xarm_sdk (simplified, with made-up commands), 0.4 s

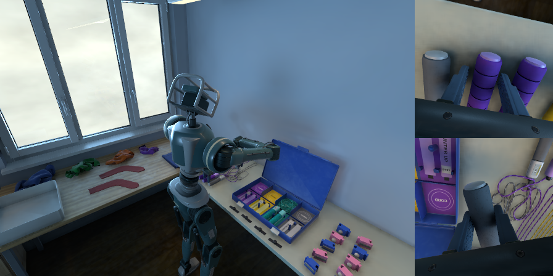R 423 7 213, 17 6 -98, -38 92 0, 30. L 280 217 13, -1 0 -100, 3 100 0, 45. Base. Camera -545 -894 1064, 54 72 -44, 80 -61 -1
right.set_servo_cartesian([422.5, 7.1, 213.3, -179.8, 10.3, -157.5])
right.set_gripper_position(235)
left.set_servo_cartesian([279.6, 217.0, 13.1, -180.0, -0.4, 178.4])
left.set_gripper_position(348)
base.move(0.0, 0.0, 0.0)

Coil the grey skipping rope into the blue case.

right.set_servo_cartesian([422.7, 14.7, 215.3, -179.9, 10.8, -157.6])
right.set_gripper_position(2)
left.set_servo_cartesian([280.2, 217.2, 13.8, -180.0, -0.3, 178.5])
left.set_gripper_position(358)
base.move(0.1, -0.1, 0.0)
